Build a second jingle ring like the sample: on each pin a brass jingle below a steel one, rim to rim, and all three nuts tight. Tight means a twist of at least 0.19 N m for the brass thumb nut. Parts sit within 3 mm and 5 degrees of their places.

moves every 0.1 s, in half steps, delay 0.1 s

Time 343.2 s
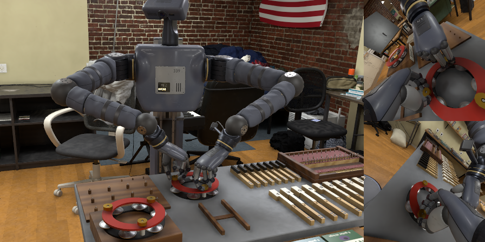C516 R496635552500600500599500512017t514529624i523562625m506561625r491540559l479540553e399565567 L521635535501600500589499546017t516469624i524437625m506438624r490460559l479460553e600560593

R501500502500562500500t502514496 L499500503501562502500t500487496i499507498r500499499
R501500502502566499500r500501499l500501499 L498498501500564500500l500499499
R501500502500572500500 L498498501500570500500r500499499
R500500500497578499500 L500500500500576500500
R501498497497580499500r500502499 L501498502500580500500
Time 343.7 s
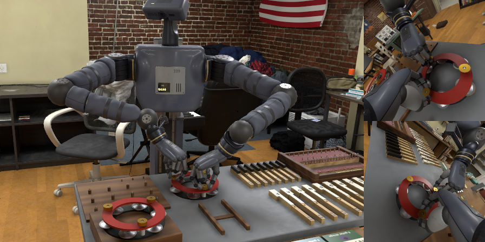C516 R496635553499600501588501453017t514529624i523562625m506561624r490541556l478542551e397567568 L521635535500600500599500487016t515469624i524436625m506438624r490459557l478459551e593570588

R501498497500582500500 L501498502500580500500m500505498r499498499e433498459
R502498499500582500500 L500500500499580498500
R502498499498582501500 L500498500499580498500
R502498499499580503500e572534489 L501498502499580498500e427484466
R502498499501580502500 L501500502499580498500
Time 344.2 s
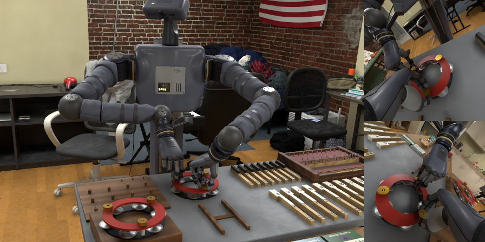C516 R496635553501600500525500403017t514529624i523562625m506561624r490543556l478542551e411582568 L521635535499600500557501418017t515469624i524437625m507438624r489457556l478458551e571569576

R502498499501582502500 L500498500499580498500
R500498500499578503500e575524499 L500498500499576498500e443486483
R500498500499550503500 L500498500499550498500
R500498500501520502500
hold
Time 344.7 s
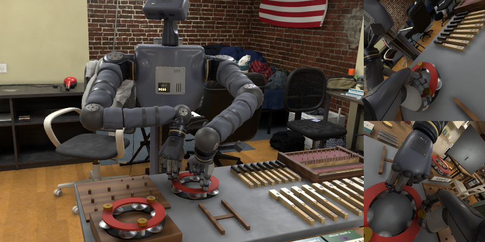C516 R496635552501600500467500405017t514529624i523562625m506561625r490543556l478542551e424588567 L521635535499600501503501400016t516469624i524437625m507438624r489457556l478458551e559567572

hold
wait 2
R500496500
Rt504514496m499494498 L501496502
hold
hold
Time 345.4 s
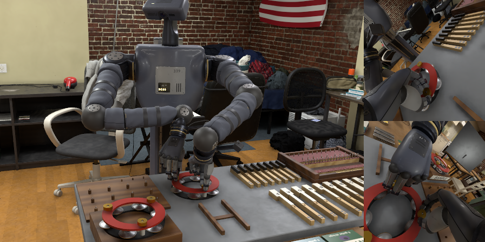C516 R496635552500600500465501406017t515529624i523562625m506561625r490543556l478542551e425588567 L521635535500600500502500400016t516469624i524437625m507438624r489457556l478458551e559567572

R501496502498494501500t502511497i500495499m500496499 L501498502500496500500t499489497i499505499m499503499
R502496504500484500500t500504499i500498499m500498499e490486496 L502498504500486500500t500496499i500502500m500501500
R501498502500460500500t499499500i500501500m500501500 L502498504500460500500t500501500i500499500m500499500
R501498502500436500500t499498500i499502500m500502500 L501498502500436500500t501502500i500498500m501498500
R501498502500426500500t499497500i500503500m500504500e434464497 L501498502500426500500t501503500i500497500m500497500e562506519
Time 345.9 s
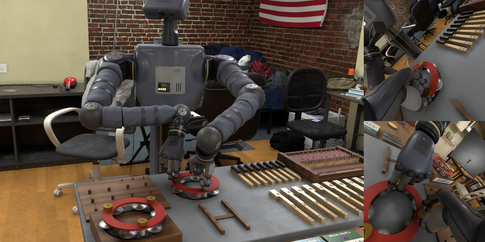C516 R497634552500600500487500401019t515528624i523563625m506561625r490543556l478542551e418584567 L521634535500600500523500403020t515471624i524436625m506437625r489457556l478458551e565568574

R501500502502424499500t500497500i500503500 L501500502500424500500i500497500
R498500501502424499500t500498500m500502500 L500500500498424501500i500499500
R498500501500424500500m500503500r500499502l500499501e437462509 L500500500499424503500t500501500i500499500m500498500r500501502l500501501e572502533
R498500501500424500500i500501500r500496503l500500503 L501500502501424502500t499501500m500498500r500502506l500501503
R498500501502424499500i500501500m501503500r500499505l500499503 L503500501500424500500r500501504
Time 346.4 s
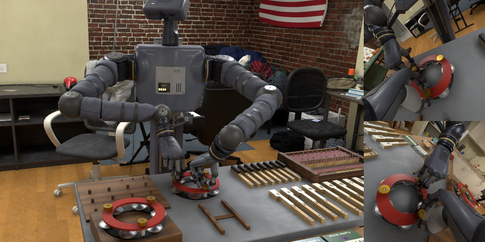C516 R497634552499600500549500413026t515525624i523566625m506565625r490543556l478542551e404576567 L521634535501600500577500436025t516473624i524433625m506434625r490457556l478459551e580569580

R498502501502424499500i500501500r500499503l501498506e467454503 L502500499498424501500e565492540
R498502501502424499500r500501505 L500500500498424501500m500499500r500500502l501500502
R500500500502430499500i500501500l500500503 L501500502499430503500l501502503
R500500500502438499500r500501503l500500502e512442488 L501500502499438503500i500499500l501502503e537480526
R499500498502442499500r500500502 L500500500500442500500r500500502l501501504
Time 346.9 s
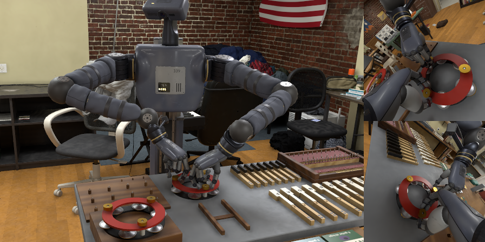C516 R496634553499600500594501466028t515525624i523568625m507568625r490541563l479539558e397563567 L521634536500600500600500501027t515474624i524432625m506432625r490458562l478460555e596567590

R498498496502444499500 L500498500500444500500r500500502l500500502
R501498497502444499500e504534500 L500500500500444500500r500500502l500500502
R501500502502442499500r500499501e508564503 L498500501500442500500e514482512
R499502503500438500500 L499500503500440500500r500501501e513516516
R500500500500436500500 L499500503500438500500e510548520
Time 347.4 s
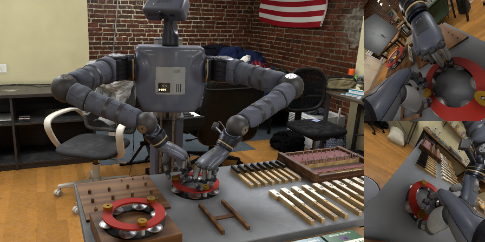C516 R497634552500600500598500519028t515525624i523568625m507568625r490541565l478539559e401564566 L521634535500600500585500552027t515474624i524432625m506432625r490458564l478461559e601560594

R503500501500430500500 L502500499500432500500r500501501e504554516
R501500502500436500500 L503498497498434501500
R500500500500462500500 L500498496498460501500
hold
hold
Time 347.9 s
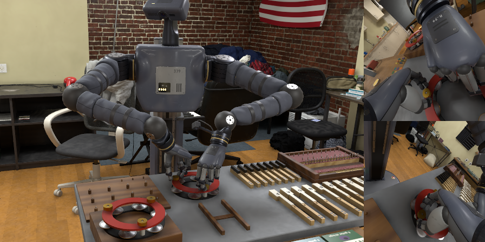C516 R497634553500600500574500567028t515525624i523568625m507568625r490540566l479539559e411570564 L522634536500600500547500588027t515474624i524432625m506432625r490460566l478461559e602570597

hold
hold
hold
R500502500 L501502502
hold
hold
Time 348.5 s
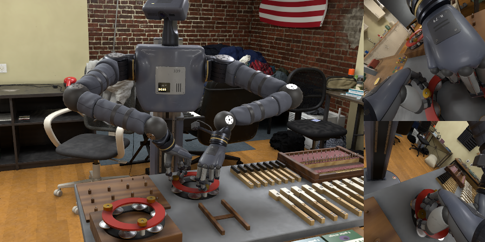C516 R497635553500600500574500568028t515525624i523568625m507568625r490540566l479539559e411570564 L522634536500600500546500589027t515474624i524432625m506432625r490460566l478461559e602570597

Rt500502500i500499500m500499500 Lt500499500i500501500m500501500
Rt500505500i500496500m500495500 Lt500495500i500505500m500504500
Rt500505500 L498500501
Rt500505500i500496500m500495500 Lt500496500i500505500m500504500
Rt500499500i500496500m500496500 Lt500501500i500504500m500504500
Rt500499500i500496500m499500500 Lt500498499i500501500m499500500
Rt500506499i500499500m500498499 Lt501493498i499502499m500501499r500500499l501499499
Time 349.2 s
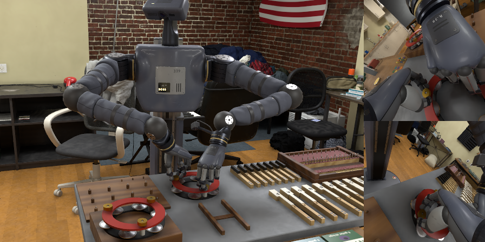C516 R497634553500600500574500568020t515527625i524563625m506563626r490540566l479539559e411570564 L521634536500600500546500589020t515472625i524438625m506437625r490460566l478461559e602571597

R497500499t501512497i500498499m500496498r500500497l500500498 Lt501491498r500500497l501499497
Rt501511497l501500497 L500500500m500502499
R500500500500516500500t501508498i499497499r500500497 L500500500500516500500i500502499m500503499r500500497l501500497
R501500502500538500500t501508498i499496499m499495498r500500497l501501498 L500500500500538500500t500491498i500503499r500500497l500500498
R501500502500552500500l501500498 L500500500500554500500t500490498i500504499m500504499l500500498e502468495
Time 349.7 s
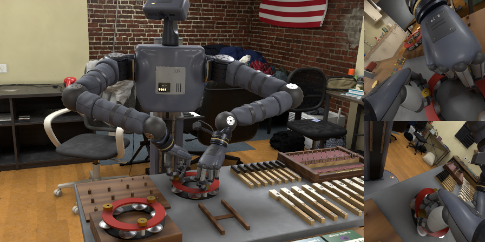C516 R497635552500600500579500561018t515530624i524563625m507563625r490540563l479539556e410570564 L522635536500600500554500584018t516470624i523438625m506437624r490460562l479460556e602570597

R500500500499560498500r500500497l500500498 L500500500500560500500r500499497l500500498
R500500500499564498500r500500497l500500498 L499500498500562500500t500490497i499504499l501499498
R500500500500564500500e472468505 L499500498500564500500t500488496i499505498m500505498r500499497l501499498
R499500498500564500500r499501498l500501498 L499500498500564500500t500486496l500499498
R500500500500562500500e483484505 L499500498501562502500r500499498
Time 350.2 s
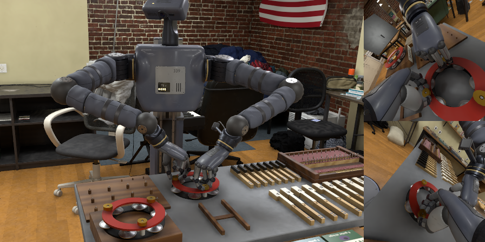C516 R497635552499600500600501508017t515530624i524563625m506562625r491540559l479540553e400565567 L522635536501600500591499542017t516470624i524438625m506437625r490459558l479459553e602565595

R498500501500562500500t501510497i499496498r500501498l500501498 L500500500501562502500l500499499
R498500501500564500500t501509498r500501498 L498498501500564500500i499506499r500499499l500499499
R500500500500570500500t502510497i499495498l500501499 L498500501500572500500
R500500500500578500500t502511497i499494499m500494498r500502499 L498500501500578500500e443510457
R501500497499582498500t502512497 L498500501502582499500
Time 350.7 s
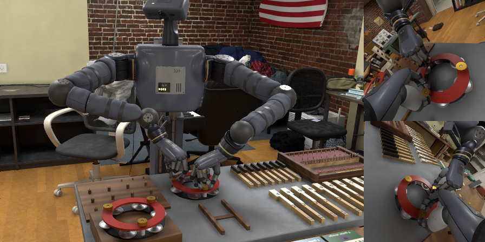C516 R496635553499600500586501448017t514531624i523563625m505563625r490542556l478542551e397567568 L522635536499600500598500480016t516469624i524438625m506437625r490458556l478458551e594570589

R501498497499582498500 L498500501501582497500
R499500498498582501500i499494498 L498500501499582498500
R500500500499584503500t502513496e566538487 L499500503500582500500e425488460
R500498500501584502500 L499500503501582497500
R499500498501582502500 L499500503501582497500e424484469
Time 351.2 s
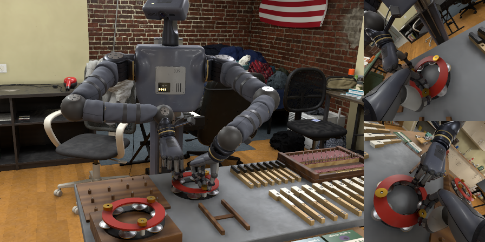C516 R497635553501600500525500403016t514531624i524562625m505562625r490543556l478542551e407580568 L522635535499600499557500418016t516469624i524439625m506437625r490458556l478458551e576570578

R499498498499582503500 L499500503501582497500
R500498500499576503500e575522497 L499500503501578497500
R500498500501548502500 L499500503501550497500
R500498500501518502500 L500498504
Lt498487496i499505498r500499499
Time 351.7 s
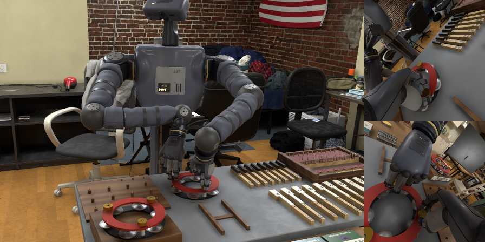C516 R497635552501600500467500406016t513530624i524562625m505562625r490543556l478542551e424587567 L522635535499600500501500400016t516470624i524439625m506437624r490458556l478458551e560567572

Rt505513496r499500500
Rt504510498i499496499m500496499 L499500503t498490497i499504499m500504499
R498500501501494502500t501503499i500499499m500499499r500501500 L497500503499496498500t500497499i500501500m500501500r500501500
R499502503500484500500t499499500i500501500m500501500r501500500 L497502503499486498500t500501500i500499500m500499500
R499502503500460500500t499498500i500502500m500502500e465478495 L497502503500460500500t500502500i500498500m500498500
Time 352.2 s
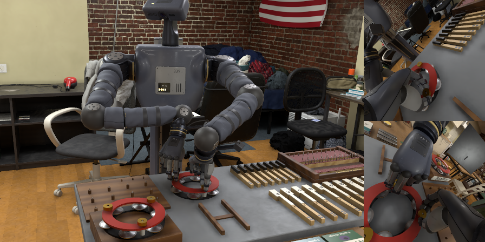C516 R497635553500600500472500404018t514530624i524563625m505563625r490543556l478542551e423587567 L521635535500600500506500400019t516471624i524438625m507437625r490458556l478458551e561568572

R500500500500436500500t499497500i500503500m500503500 L498502501500436500500t500503500i500496500m500496500
R500500500500424500500t500497500i500503500m500503500 L501502502502428499500t500503500e555506518
R498500501500420500500t500497500i500502500 L503500501500426500500
R498500501500420500500t500499500e431460507 L502498499500424500500t500501500i500498500m500499500r500500503l500501501
R499500503502422499500t501499500i500501500m500502500r499499502l501498502 L500498500500424500500t499500500i500498500m500499500r500501503l501502505
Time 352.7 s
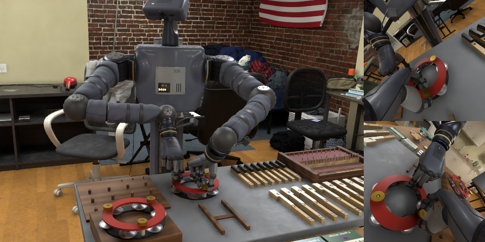C516 R496635553500600500532500405026t513526624i524566625m505566625r491543556l478542551e410579567 L521635535501600500560499420026t516475624i524434625m507433625r490458556l478458551e572569576

R500500500502422499500m501502500r499498506l501497503 L501500502500426500500r500502507l500502504
R500500500502420499500t502500500i500501500r499499505l500498505e459454506 L503500501499426503500i500499500l501502504e571496540
R498500501502420499500r500499503 L503500501499426503500l501502503
R498500501500426500500i500501500r500500502 L500500500500430500500r500500502
R499500498499456498500r500500502l501500502 L501500502500456500500r500500502l500500502
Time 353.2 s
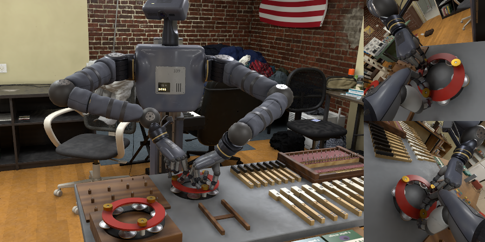C516 R496635553499600500591501458028t515525624i524567625m506568625r490541562l478539556e397564568 L521635536500600501599500485027t515475624i524432625m507432625r490460564l479462557e592569587

R501498497501486497500r500500502
R500500500502498499500r500500502l500500502 L500500500r500500502
Rr500500502l500500502 Ll500499501
Rt500504500i500498500m500496500r500499502 Lt500495500i500503500m500503500
Ri500491500m500495500 Li500504500m500504500
